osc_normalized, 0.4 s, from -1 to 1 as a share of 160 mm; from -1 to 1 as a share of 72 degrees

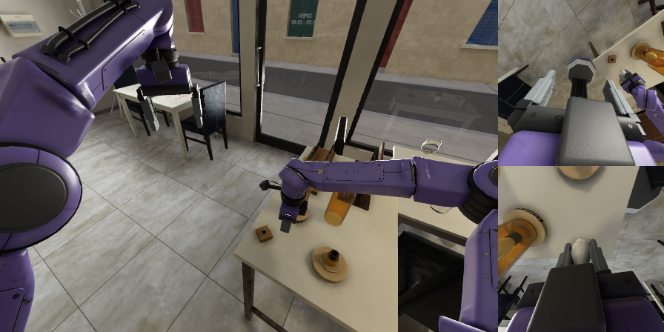R 474 -193 127, 1 0 -100, -88 48 -1, 33. L 578 90 455, 0 0 -100, 0 -100 0, 94. Base. Camera 135 -14 657, 77 -12 -62, -16 -99 0

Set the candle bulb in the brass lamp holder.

[-0.285, -0.381, 0.089, 0.001, 0.003, 0.586, 0.37, 0.000, 0.000, 0.000, 0.000, 0.000, 0.000, -1.00, 0.000, 0.000, 0.000]
